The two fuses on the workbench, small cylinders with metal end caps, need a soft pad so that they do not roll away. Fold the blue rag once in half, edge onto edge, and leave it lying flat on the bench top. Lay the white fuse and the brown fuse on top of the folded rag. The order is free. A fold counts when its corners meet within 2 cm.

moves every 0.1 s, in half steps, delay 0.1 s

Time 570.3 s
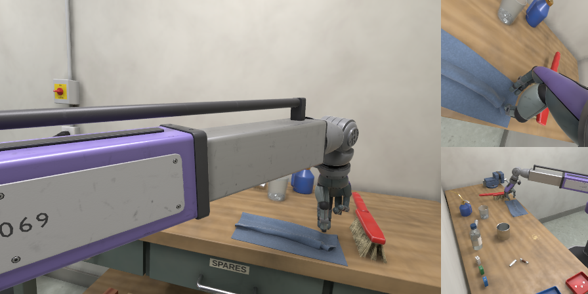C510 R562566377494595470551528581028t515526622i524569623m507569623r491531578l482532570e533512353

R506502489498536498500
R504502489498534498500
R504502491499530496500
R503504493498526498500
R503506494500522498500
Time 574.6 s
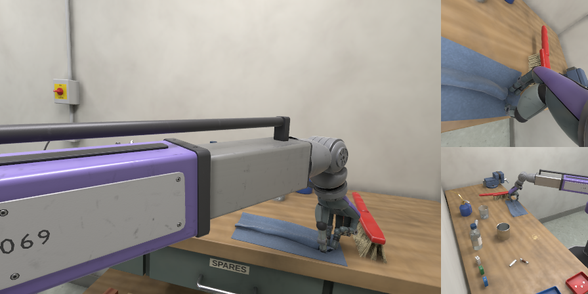C510 R561574370494598480573518565028t515526622i524569623m507569623r491531578l482532570e526521344

R495502495510500488500t500507498i499494499m500497499r500500499l501500500
R493500493516500483500t500502500i500497500m500499500r500500499
R493498493518500481500t500504500i500497500m500496500r500500499
R491496492521500477500r500500501
R491496492523500474500t500504500i500497499m500496500
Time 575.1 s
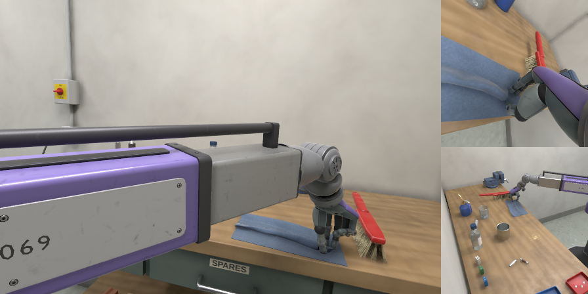C510 R561574369506599492575501567021t515530622i524564623m507566623r491531578l482532570e517525337

R493496493523500474500t500501500m500499500r499500500
R495494493518500479500t501515495i499491498m499493498r500499497l501500499
R497496495510500488500t503526488i498485496m499487494r500499496l501499497
R498498500505500495500t504529485i497484495m499485493r501499496l502499496
Rt502518491i498489496m500491496r500499496l502499496
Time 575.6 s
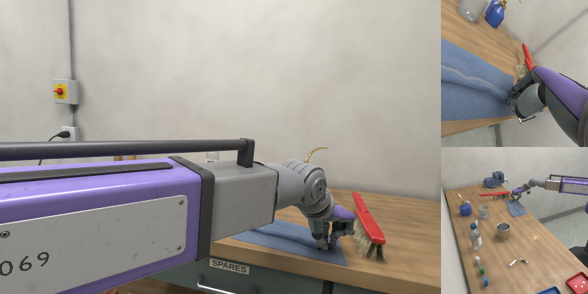C510 R560573369523597507573478565000t516544618i523556622m506557620r491531576l482531568e510530330

Rt501512495i499490497m500495499r500499496l502500496
Rt501507497i500493498m500498500r500499496l501499496
R498500498t500504499i499494498m500498500r500499496l501499496
Rt499502500m500499500r500499496l500499496
R498502498t499500501i499496499m500500501r500499496
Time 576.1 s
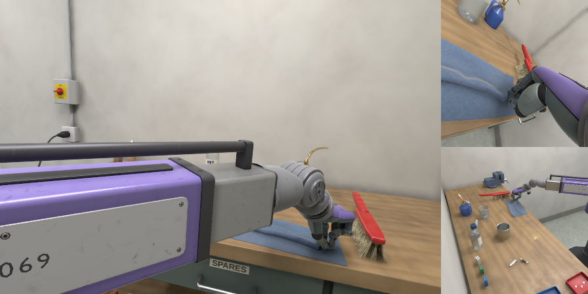C510 R560573369524597507573478565000t516543619i523556622m506557621r492529571l484530561e509530330

Rt500498501i500498499m500501501r500499496l500501499
R500500500t500498502r500500497l500501501
Ri500499500r500501499l500501503
Rt500498501r500501501l500501505
Rm500500501r500501503l500501505
Rr499501503l500501505
Rt500503499i500498499m500498500r499501503l500501504
Rt501509497i499495499m500496498r500500499l500500501
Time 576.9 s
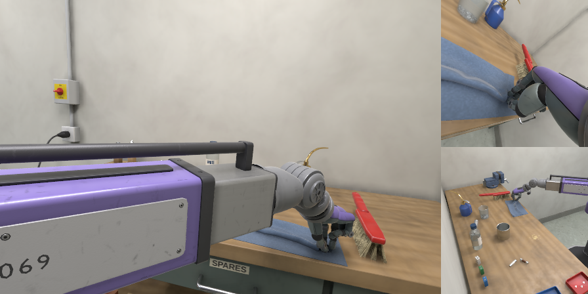C510 R560574369523597507573478565000t515540621i523554621m506557622r491530573l483531565e509530330

Rt501513495i499494498m499494497r500499496l501500497
hold
R500492498i499493498r500499496l501500496
R503482496m500496498r500499496l501500496
R503470494r500499496
R505462493t502511495m500495498r500500496l501500498
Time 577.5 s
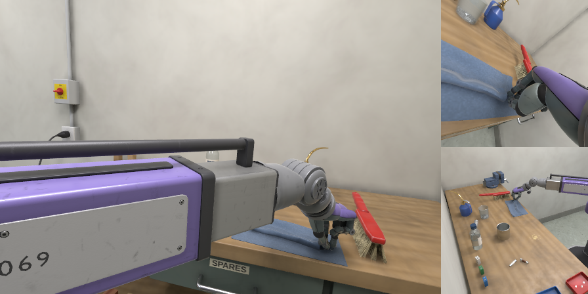C510 R560570368523597507573478565000t515542620i524554621m506555621r492529567l483531559e510528330

R505462493r500500496l500500499
R505466495
R503476496t501512495i498493497r500500497
hold
Rl501500500
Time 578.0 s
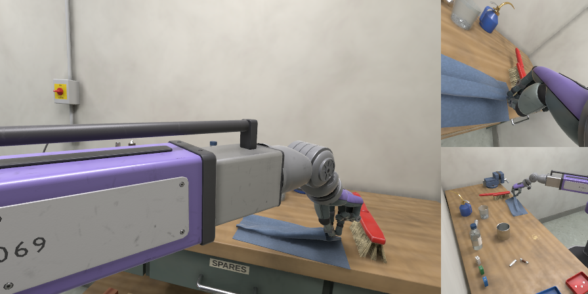C510 R562563367523597507573478565000t515542620i524554621m506554621r492529564l483531557e511522329

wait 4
R500498500
hold
hold
hold
R500498500502494500500
R500498498506488499500
R503498496510482500500
